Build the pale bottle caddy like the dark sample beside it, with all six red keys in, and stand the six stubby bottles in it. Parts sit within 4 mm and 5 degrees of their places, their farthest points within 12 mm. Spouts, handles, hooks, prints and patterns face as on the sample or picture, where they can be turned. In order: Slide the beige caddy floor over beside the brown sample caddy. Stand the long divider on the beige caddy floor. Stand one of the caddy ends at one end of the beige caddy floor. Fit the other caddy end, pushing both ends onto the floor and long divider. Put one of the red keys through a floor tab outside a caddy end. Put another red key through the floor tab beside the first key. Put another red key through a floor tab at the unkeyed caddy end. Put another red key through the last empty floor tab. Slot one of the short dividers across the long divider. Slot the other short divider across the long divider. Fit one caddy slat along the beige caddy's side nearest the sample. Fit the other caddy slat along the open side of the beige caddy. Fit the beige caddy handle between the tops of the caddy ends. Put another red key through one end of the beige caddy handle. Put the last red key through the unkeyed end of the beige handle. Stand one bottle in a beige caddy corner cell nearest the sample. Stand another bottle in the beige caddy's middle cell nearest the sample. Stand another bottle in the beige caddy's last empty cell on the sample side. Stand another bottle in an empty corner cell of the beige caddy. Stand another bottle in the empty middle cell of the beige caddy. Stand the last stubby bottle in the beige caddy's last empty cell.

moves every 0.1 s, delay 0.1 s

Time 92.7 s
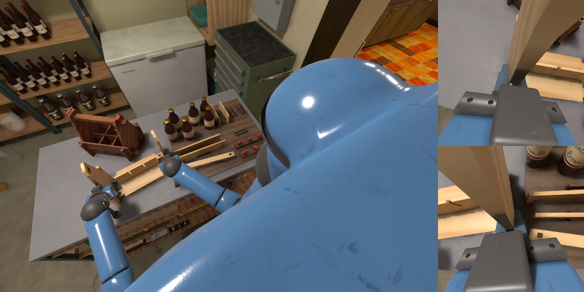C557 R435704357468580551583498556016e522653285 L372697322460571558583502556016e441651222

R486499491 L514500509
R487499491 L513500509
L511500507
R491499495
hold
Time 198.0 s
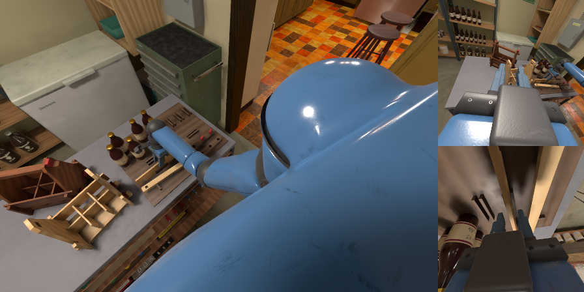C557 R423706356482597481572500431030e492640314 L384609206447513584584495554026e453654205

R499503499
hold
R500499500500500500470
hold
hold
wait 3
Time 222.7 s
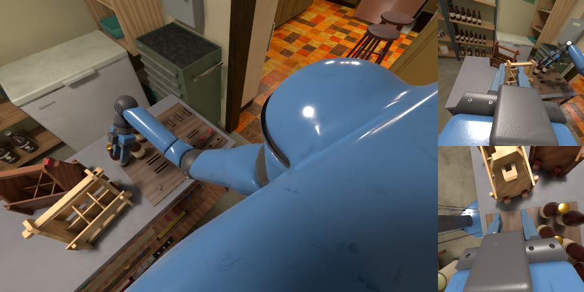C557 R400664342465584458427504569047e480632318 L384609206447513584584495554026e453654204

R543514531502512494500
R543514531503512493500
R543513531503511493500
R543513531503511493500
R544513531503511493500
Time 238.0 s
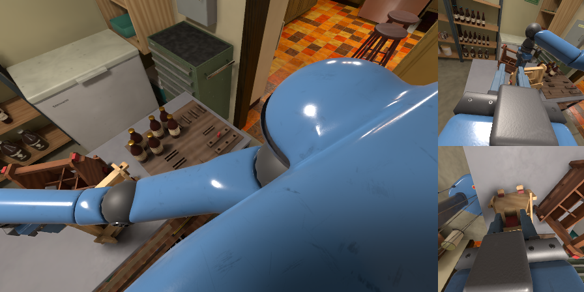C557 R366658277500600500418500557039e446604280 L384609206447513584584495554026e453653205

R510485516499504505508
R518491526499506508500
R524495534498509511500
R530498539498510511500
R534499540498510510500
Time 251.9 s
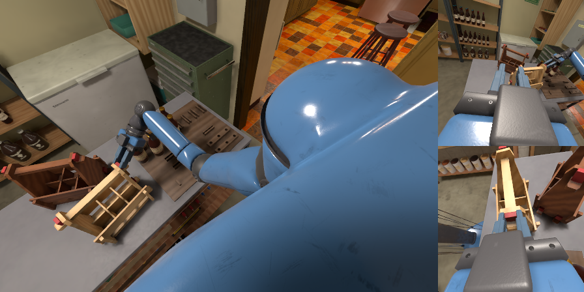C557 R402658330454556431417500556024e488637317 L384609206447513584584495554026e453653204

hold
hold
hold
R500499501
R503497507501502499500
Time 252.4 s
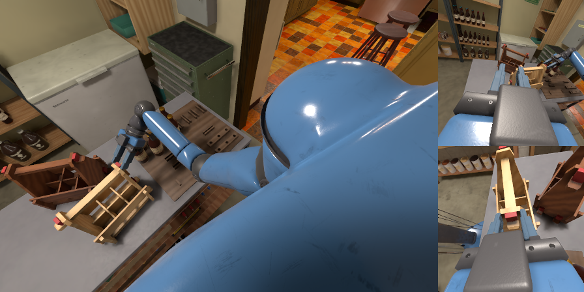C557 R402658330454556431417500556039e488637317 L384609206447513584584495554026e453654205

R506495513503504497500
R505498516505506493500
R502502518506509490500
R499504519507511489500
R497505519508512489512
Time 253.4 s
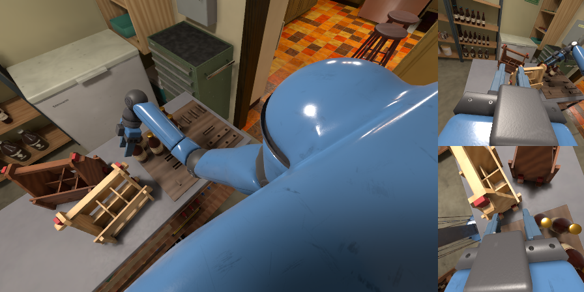C557 R402661348460583462443509581051e484634320 L384609206447513584584495554026e453654205

R495509519508512488500
R496510519508511489500
R496509520508511489500
R495510520507512488500
R494510519507512488500
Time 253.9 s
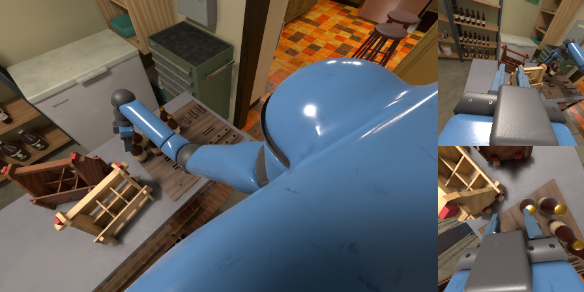C557 R399666359474595483464507593051e477628321 L384609206447513584584495554026e453654205

R495510518507511489500
R495508517507509491500
R496506513505507493500
R497504509504505495500
R499502505502503497500
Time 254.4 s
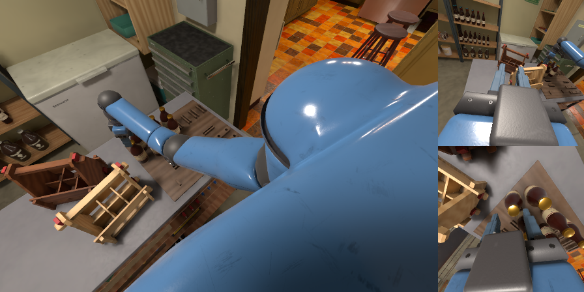C557 R397671368490599497482501598051e469619324 L384609206447513584584495554026e453654205

hold
hold
hold
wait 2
R499507500501500500500
R498515500
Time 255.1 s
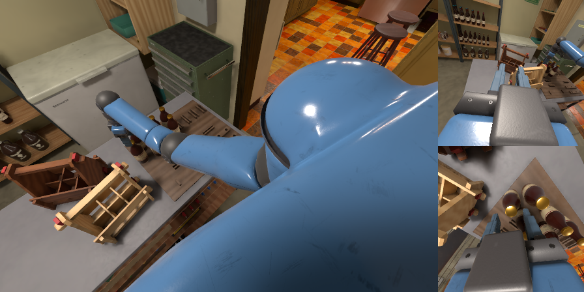C557 R396672369491600498484500599051e467617324 L384609206447513584584495554026e453654205

R498516500
R498513500
R499508500
hold
hold
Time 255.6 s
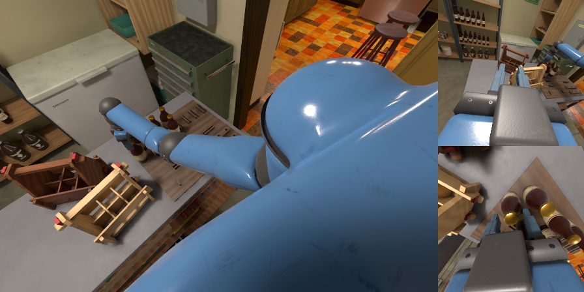C557 R395679369491600499484500599051e466616324 L384609206447513584584495554026e453654204

R501499500500500500460
R501499500500500500460
R500500500500500500460
R500500500500500500460
R500499499500500500469
hold
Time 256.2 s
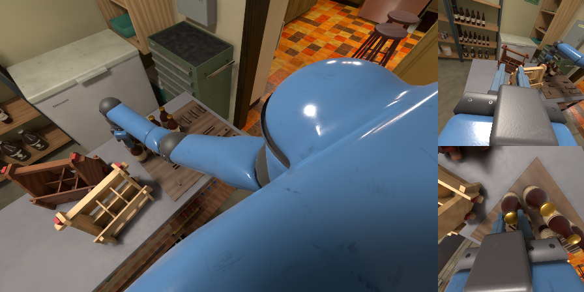C557 R395679369491600499484500599029e466616324 L384609206447513584584495554026e453654205

hold
R500494500
R500489500
R500485501
R500487500
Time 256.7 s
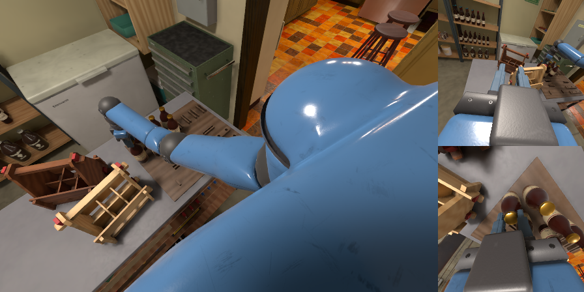C557 R396677368492600499484500599029e467616324 L384609206447513584584495554026e453653204

R500490499
hold
hold
R501498500
R500496499
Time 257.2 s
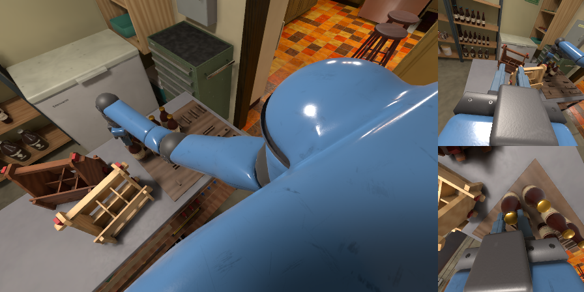C557 R395674368492600499484500599029e467616324 L384609206447513584584495554026e453653204

R495487494500502501500
R488477488501505501500
R483467482501507501500
R479462477501509501500
R478461473501510501500
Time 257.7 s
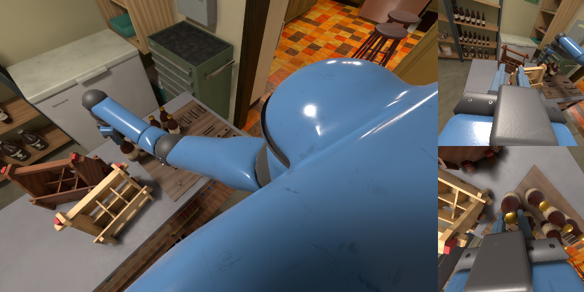C557 R390663362490600500492499600029e464615321 L384609206447513584584495554026e453653204

R478463469501511501500
R479468464500512500500
R480474460499513500500
R482483455499514499500
R484491452499514498500
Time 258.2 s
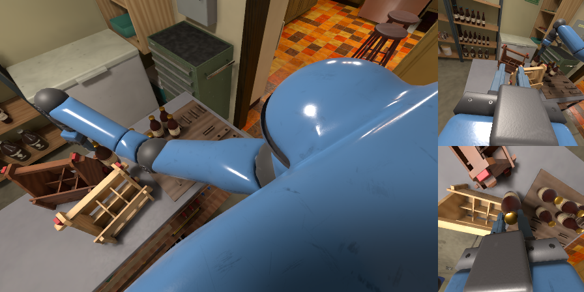C557 R378647343491600503515499599029e456609313 L384609206447513584584495554026e453653204

R486498450498513498500
R488502450498513497500
R488503450498514497500
R488502451499515497500
R488502454499514497500
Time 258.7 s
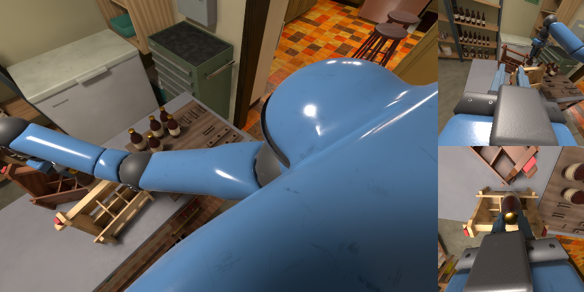C557 R370648316497600501541500591029e449606300 L384609206447513584584495554026e453654204

R488501460499511498500
R490501470499508499500
R492501479499506500500
R496499489
hold
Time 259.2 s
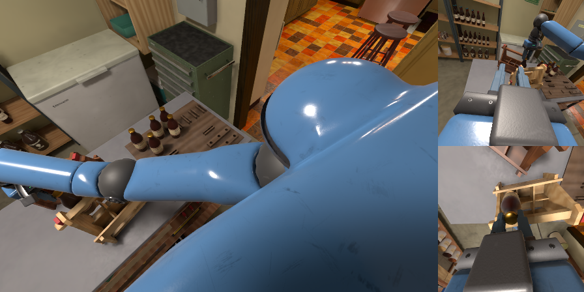C557 R365650299500600500556500583029e444598291 L384609206447513584584495554026e453654205

R501498500
hold
hold
hold
hold
hold
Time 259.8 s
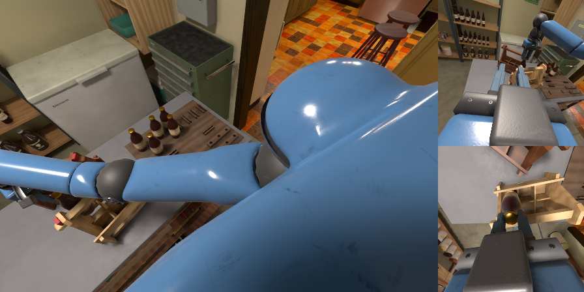C557 R364650298500600500556500583029e444598290 L384609206447513584584495554026e453654204

R502497499
hold
hold
hold
R501500499
R502503498501500500500
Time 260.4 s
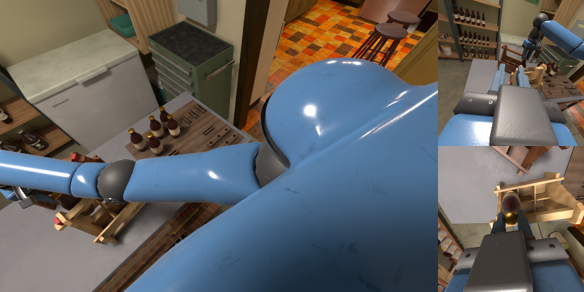C557 R365650298500600500556500583029e444598290 L384609206447513584584495554026e453654204

R503504497
R503504497501500501500
R504505497501500502500
R505508497502500502500
R505507497502500503500
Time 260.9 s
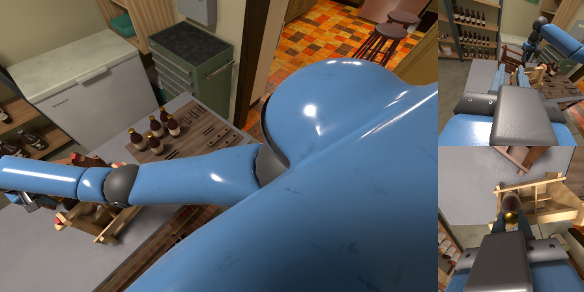C557 R366653297499600502556499583029e446603289 L384609206447513584584495554026e453654204

R505507497501500503500
R504506497
R502505498501500501500
R502507498502500502500
R503511498
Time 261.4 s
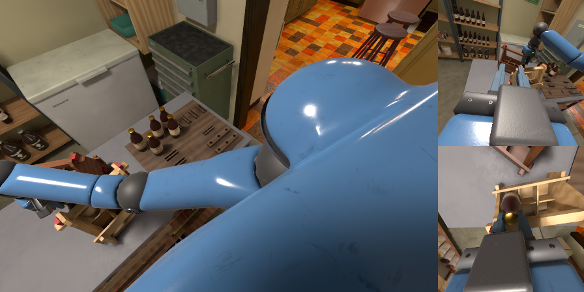C557 R367658295495600504556499583029e450610287 L384609206447513584584495554026e453653204

R503516499501500501500
R502521500
R502523500
R500520500
R500515500
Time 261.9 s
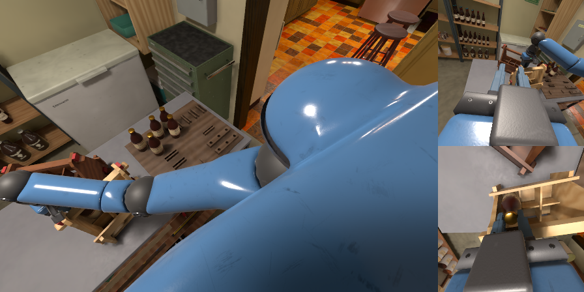C557 R368669295493600506556499583029e453615287 L384609206447513584584495554026e453653204

R501510500
R501504500
hold
hold
R501500500500500500510
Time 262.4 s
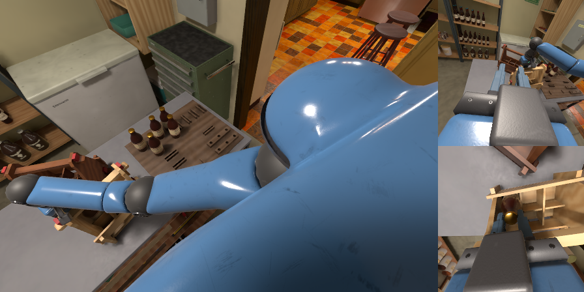C557 R368675295493600506556499583029e453614287 L384609206447513584584495554026e453653204

R501500500500500500505
hold
hold
hold
hold
R499495500
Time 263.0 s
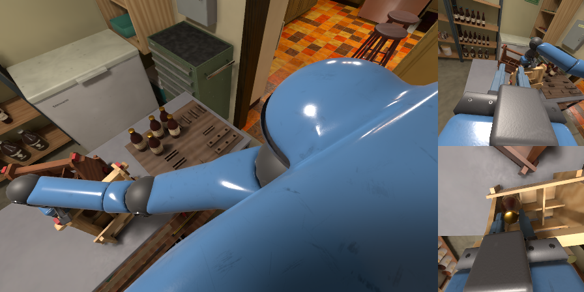C557 R368675295493600506556499583034e453615287 L384609206447513584584495554026e453653205

R498486501
R500481508
R505484517
R511489528500500500517
R516491538499500499500
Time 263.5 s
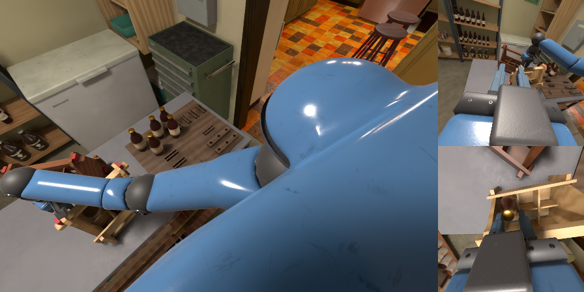C557 R369668299493600506556499583034e453615289 L384609206447513584584495554026e453654205

R519493544
R519495546
R521497546500501499500
R522498545499501499500
R524500544499500498500
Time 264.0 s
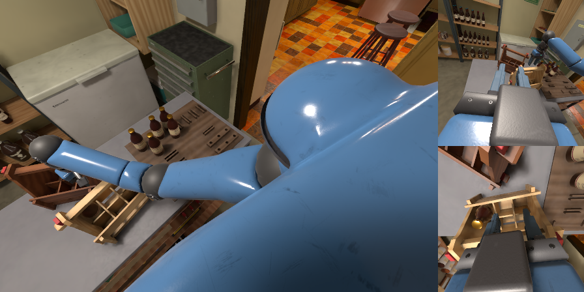C557 R379665322494600505557499582051e459620300 L384609206447513584584495554026e453653204

R526501544
R527502543500501499500
R528504542499501499500
R528505541
R528506541499500498500
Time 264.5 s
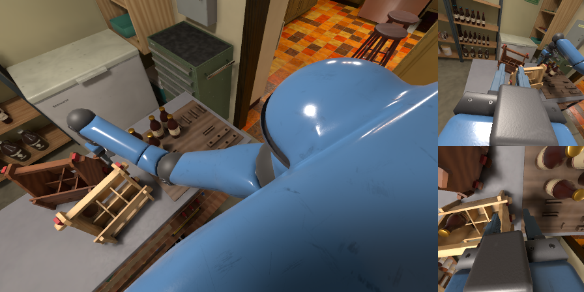C557 R393666347496600503557500582051e466624311 L384609206447513584584495554026e453654205

R528507541
R528507541499501499500
R527507539499501498500
R525506536
R521505529500501499500
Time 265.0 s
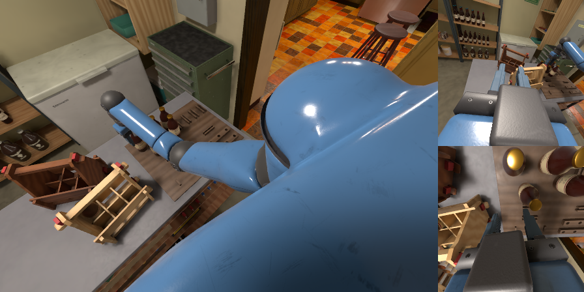C557 R408670369499600501558500582051e473624322 L384609206447513584584495554026e453654204

R515504521500501499500
R509502513500500499500
R504501505
R501500501
R500500500
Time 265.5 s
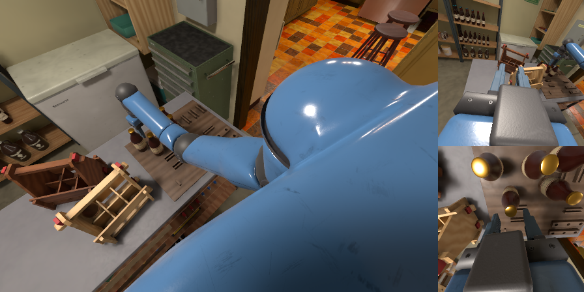C557 R415672380500600500558500581051e475622327 L384609206447513584584495554026e453654204

hold
hold
hold
hold
R500508500
R499517500
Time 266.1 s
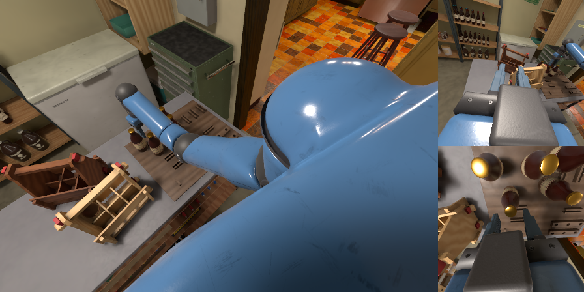C557 R415672380500600501558500581051e475622327 L384609206447513584584495554026e453654204

R500519500
R500516500
R500509500
R500502500
hold
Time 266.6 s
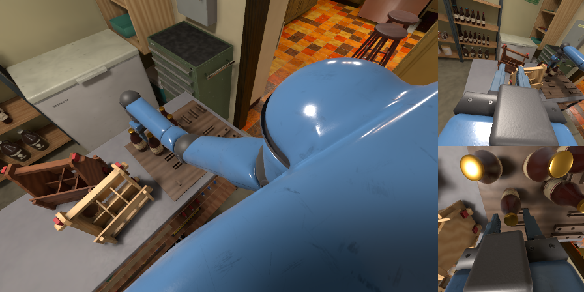C557 R415680380500600500558500581051e475623327 L384609206447513584584495554026e453654204

R500500500500500500460
R500500500499500500460
R500499500500500500460
hold
hold
R500500500500500500461
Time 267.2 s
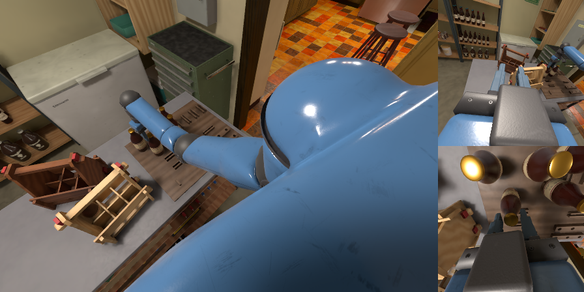C557 R415680380500600500558500581032e475623327 L384609206447513584584495554026e453654204

hold
hold
R501499500
R501494500
R500489500
R499485500
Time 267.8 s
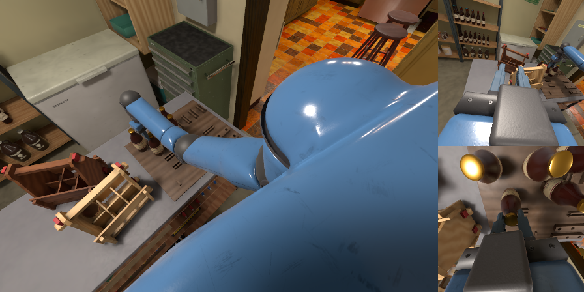C557 R416680380500600500558500581029e476623327 L384609206447513584584495554026e453653204

R500486499500500501500
R501490499
hold
R500497500
hold
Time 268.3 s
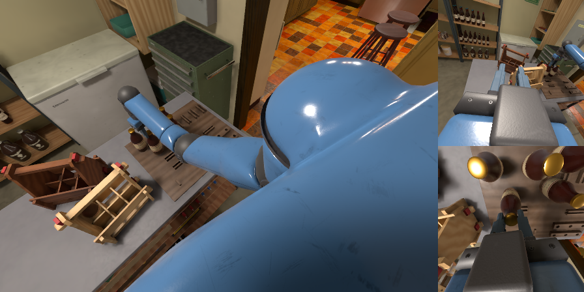C557 R415675380500600500558500581029e476623327 L384609206447513584584495554026e453654204

hold
hold
R492490492
R483482484
R474474477
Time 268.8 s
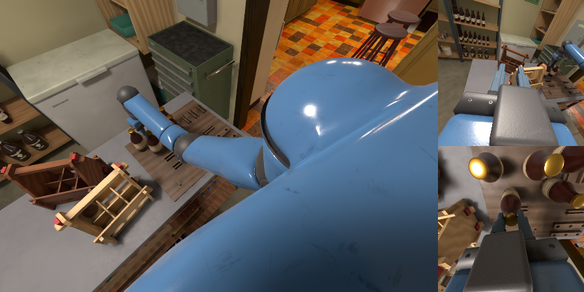C557 R414674379500600500558500581029e475622327 L384609206447513584584495554026e453653204

R470471472
R468468470
R468469469
R468471469
R468473467
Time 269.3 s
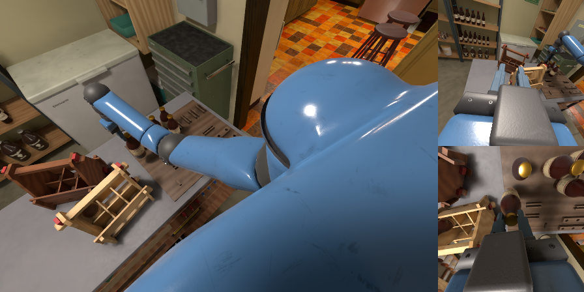C557 R398659364500600500558500581029e465615322 L384609206447513584584495554026e453654204

R468475465
R468479463
R471485460500499500500
R474490456
R481496452499499499500
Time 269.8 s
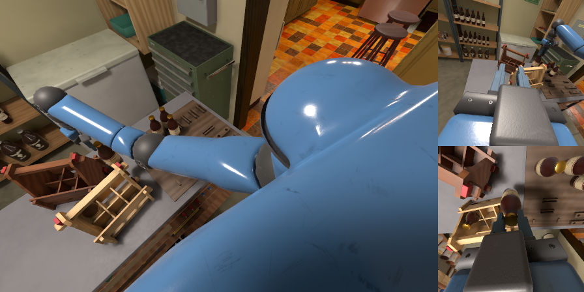C557 R380648344500600500558500582029e453605314 L384609206447513584584495554026e453653204

R487500451498499498500
R494503452498499497500
R498503457498499496500
R501503467498500496500
R502502478498500498500
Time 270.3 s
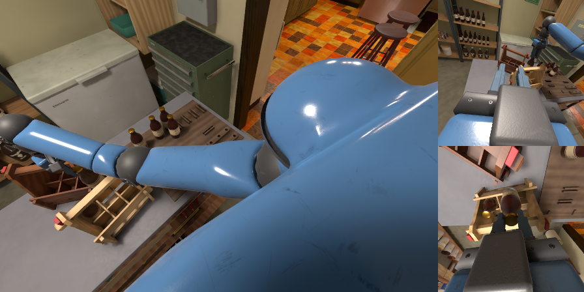C557 R374650318505600497556499583029e448603302 L384609206447513584584495554026e453653204

R502500488
R501499496499500499500
hold
hold
hold
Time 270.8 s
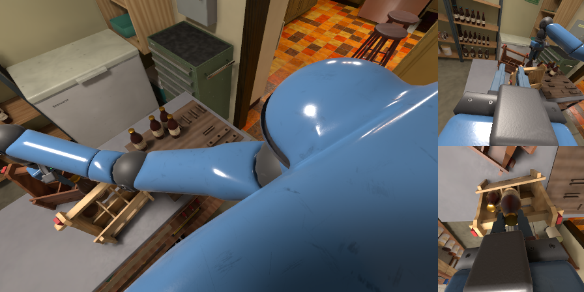C557 R374651312508600495556500583029e447603299 L384609206447513584584495554026e453653204

hold
R502500499
R503503498
R504504498
R504503498501500501500
R504505498502500502500
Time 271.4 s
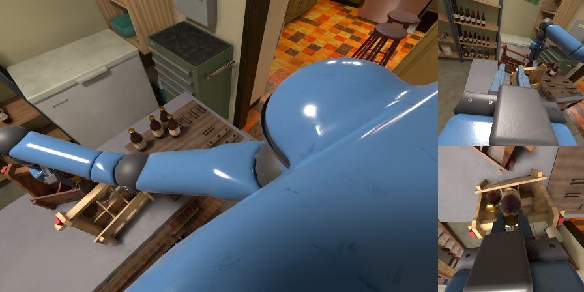C557 R375653312508600495556500583029e448605299 L384609206447513584584495554026e453653204

R505508497502499502500
R505508497501499502500
R504507497501500502500
R503506498501501502500
R502505498501500502500
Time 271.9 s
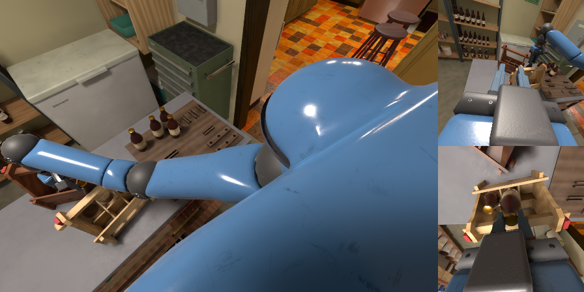C557 R377658310504600498556500583029e452612297 L384609206447513584584495554026e453654204

R503507498501500502500
R503510498501500501500
R502516499501500501500
R501521499
R501523500
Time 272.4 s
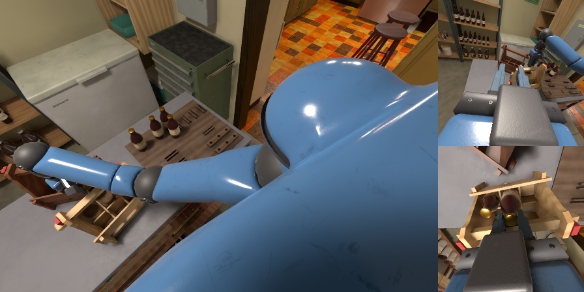C557 R378664310500600500556500583029e456617295 L384609206447513584584495554026e453654204

R501520500
R501515500
R501510499
R501504499
hold
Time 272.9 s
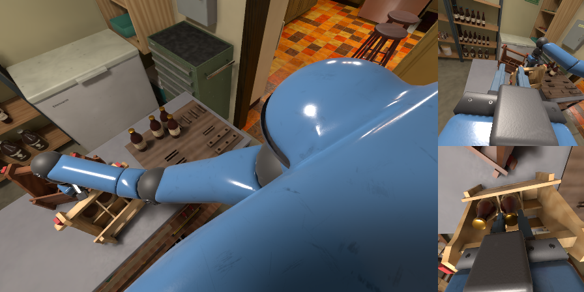C557 R378676310500600500556500583029e457619295 L384609206447513584584495554026e453653204

R500499500
hold
hold
R501501500500500500510
R501501500500500500505
hold
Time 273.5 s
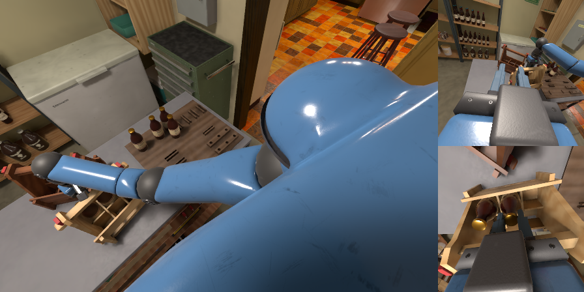C557 R378676310500600500556499583029e456618295 L384609206447513584584495554026e453654205

hold
hold
hold
R500497500
R500488500
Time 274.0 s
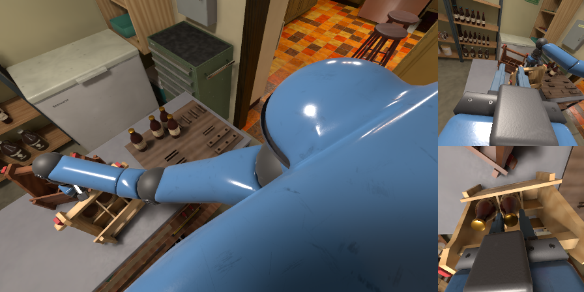C557 R378676310500600500556499583034e456618295 L384609206447513584584495554026e453654204

R500480501
R499480510
R499486521500501500517
R501491533501502501500
R505495542501503501500
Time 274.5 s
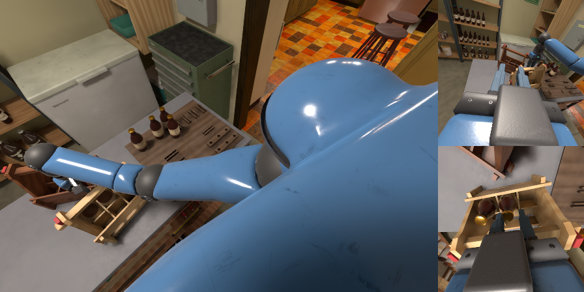C557 R377668315500600501557499582034e455616298 L384609206447513584584495554026e453654205

R515497546501504501500
R525498545501504501500
R532499542501504501500
R536500540501504500500
R538501537500505500500
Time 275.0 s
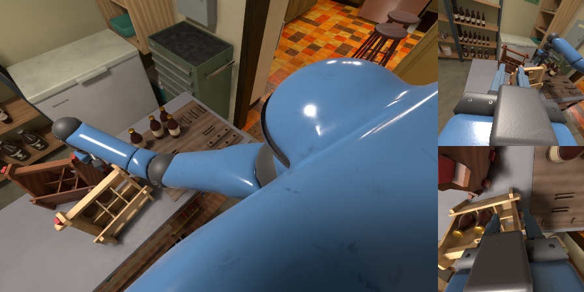C557 R387667338498600502562499578051e462621308 L384609206447513584584495554026e453653204

R539501535500505500500
R540502534501505500500
R541502534501505501500
R542502534501505501500
R541503533501504500500
